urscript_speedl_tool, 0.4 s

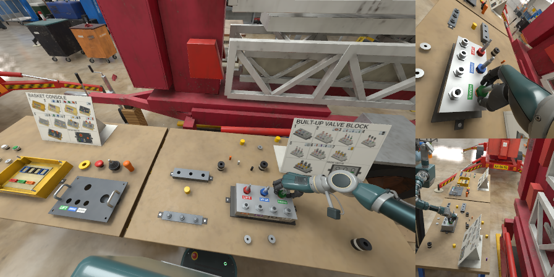R 321 609 213, -3 100 -1, -87 -2 50, 27, tips 13 25 124, 23 69 126, 5 66 125, -10 43 56, -22 42 51. Base. Camera 700, 0 76 66, 100 0 0

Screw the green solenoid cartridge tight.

speedl(in_tool([0.001, 0.003, 0.000, 0.07, 0.02, -1.98]), a=5)
rq_move(154)
set_thumb([0.003, -0.011, 0.000])
set_index([0.000, 0.006, 0.000])
set_middle([0.003, 0.017, 0.003])
set_ring([0.001, -0.006, 0.013])
set_little([-0.002, -0.004, 0.011])
set_base([0.000, 0.000, 0.000])
